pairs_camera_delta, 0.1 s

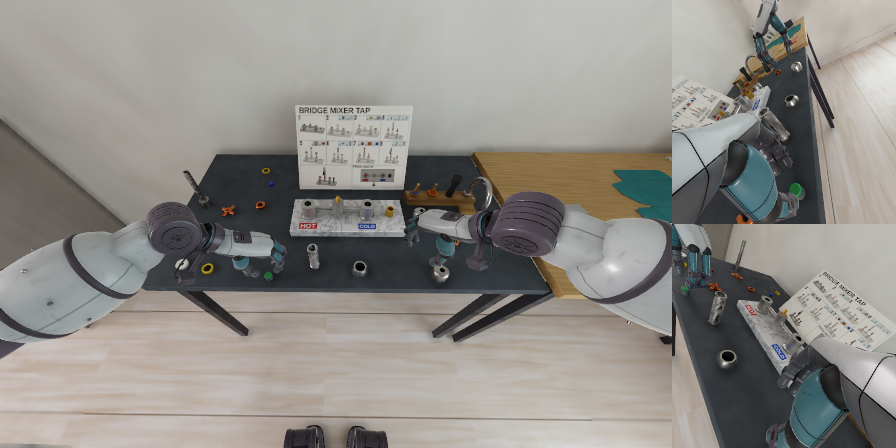R 233 68 597, 0 61 79, -54 -67 52, 56, tips 22 20 153, 34 96 154, 9 96 154. L -198 123 626, 1 62 79, -92 31 -24, 36, tips 21 -30 153, 34 -86 155, 9 -86 155. Base. Head 1 52. Camera 1408, 0 -62 -78

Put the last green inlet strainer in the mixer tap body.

R: position x=+0 y=+0 z=+0 grip=-1 thumb thumb_x=+0 thumb_y=+0 thumb_z=+0 index index_x=+0 index_y=+0 index_z=+0 middle middle_x=+0 middle_y=+1 middle_z=+0 | L: position x=+0 y=+1 z=+1 rotation rx=+0.0 ry=-0.1 rz=-0.1 grip=-1 thumb thumb_x=+0 thumb_y=+0 thumb_z=+0 index index_x=+0 index_y=+0 index_z=+0 middle middle_x=+0 middle_y=+0 middle_z=+0 | base forward=+0 left=+0 turn_left=+0.0
